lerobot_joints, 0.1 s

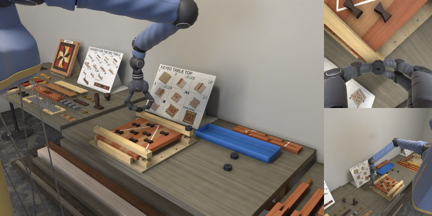R joints 73 53 -103 102 -66 -16 31, 656 -358 89, 0 0 -100, -28 96 0, 24, tips 0 -25 158, 15 21 159, -15 23 160. Torso joints 901. Base. Camera -776 -992 724, 88 31 -37, 32 -95 -2
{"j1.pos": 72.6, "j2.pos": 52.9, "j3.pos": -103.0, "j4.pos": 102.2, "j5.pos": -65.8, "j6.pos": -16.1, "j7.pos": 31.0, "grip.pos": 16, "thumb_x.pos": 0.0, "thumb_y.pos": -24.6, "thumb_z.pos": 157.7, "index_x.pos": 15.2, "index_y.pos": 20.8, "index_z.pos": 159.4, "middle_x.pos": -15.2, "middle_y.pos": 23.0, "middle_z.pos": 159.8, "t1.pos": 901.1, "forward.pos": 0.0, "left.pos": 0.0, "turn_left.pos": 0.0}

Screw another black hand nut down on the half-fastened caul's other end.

{"j1.pos": 71.2, "j2.pos": 53.2, "j3.pos": -101.2, "j4.pos": 102.0, "j5.pos": -66.5, "j6.pos": -16.4, "j7.pos": 52.9, "grip.pos": 6, "thumb_x.pos": 0.0, "thumb_y.pos": -7.8, "thumb_z.pos": 148.6, "index_x.pos": 15.2, "index_y.pos": 6.0, "index_z.pos": 152.1, "middle_x.pos": -15.2, "middle_y.pos": 6.3, "middle_z.pos": 151.6, "t1.pos": 900.4, "forward.pos": 0.0, "left.pos": -0.1, "turn_left.pos": 0.0}
